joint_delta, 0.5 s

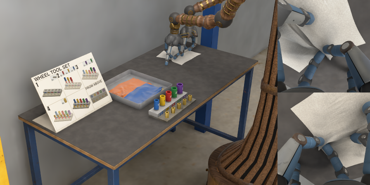R joints 38 58 -106 68 63 -66 28, 708 -234 17, -1 0 -100, 98 21 -1, 0, tips 0 -11 175, 117 0 176, 0 9 173, -119 0 176. L joints -49 38 52 55 -29 -81 20, 702 -38 18, 1 0 -100, -98 -21 -1, 1, tips 0 10 175, 125 -1 173, 0 -10 173, -119 0 176. Torso joints 600. Base. Camera -799 2178 1166, 56 -68 -47, -77 -63 0

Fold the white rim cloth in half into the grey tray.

R503499499504498499503501t500504498i499500500m500494497r502500501 L494496500506501496502499t500495498i491501504m500506497r504500501 B500500500
